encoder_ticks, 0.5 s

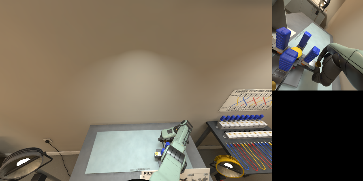R joints 35 40 39 31 -100 -124, 570 -227 110, 0 1 -100, 3 100 1, 13, tips 22 34 128, 24 79 131, 8 53 89, -13 50 79. Torso joints 775. Base. Camera 117 6 1010, 80 5 -60, 7 -100 0
2444,2498,2497,2401,910,642,13,22,34,128,24,79,131,8,53,89,-13,50,79,775,0,0,2048

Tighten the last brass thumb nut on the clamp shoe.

2444,2499,2496,2402,911,642,2,9,42,128,37,70,131,8,53,89,-13,50,78,775,0,0,2048
